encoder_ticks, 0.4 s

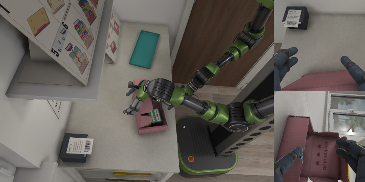R joints -33 -27 106 -5 -32 -7, 420 5 911, 79 61 -7, -5 17 98, 68, tips 0 -43 145, 12 42 146, -12 42 147. L joints -15 16 96 29 -78 88, 660 37 1007, 58 5 -82, -9 -99 -12, 90, tips 0 54 146, 12 -53 147, -12 -53 147. Torso joints 709. Base. Camera 711 508 1823, -10 -55 -83, -99 8 7
1676,1736,3253,1992,1688,1969,68,0,-43,145,12,42,146,-12,42,147,1875,2235,3143,2381,1164,3047,90,0,54,146,12,-53,147,-12,-53,147,709,0,0,2048

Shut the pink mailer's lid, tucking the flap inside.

1767,1755,3256,2075,1624,1601,69,0,-43,145,12,43,146,-12,42,147,1875,2235,3143,2381,1164,3047,90,0,54,146,12,-53,147,-12,-53,147,709,0,0,2048
